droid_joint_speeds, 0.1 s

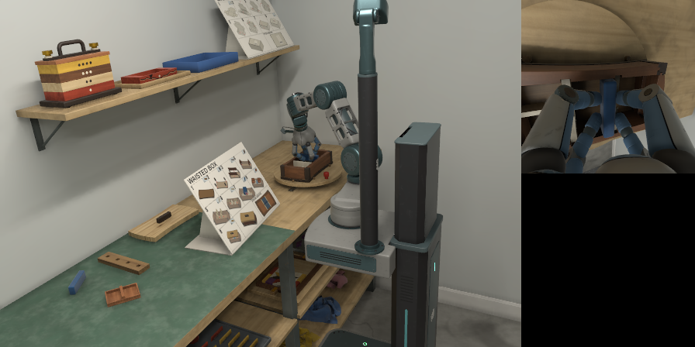R joints 84 -58 29 88 29 49 85, 442 -474 100, 1 -35 -94, -71 -66 25, 32, tips 0 -25 156, 27 0 156, 0 26 157, -26 0 157. Torso joints 578. Base. Camera -484 1410 817, 50 -79 -35, -86 -50 -9

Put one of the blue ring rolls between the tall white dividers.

[0.00, 0.09, 0.05, -0.10, -0.11, 0.11, -0.02, 0.73, 0.000, -0.031, 0.005, 0.028, 0.000, 0.007, 0.000, 0.028, 0.007, -0.026, 0.000, 0.005, 0.000, 0.000, 0.000, 0.00]
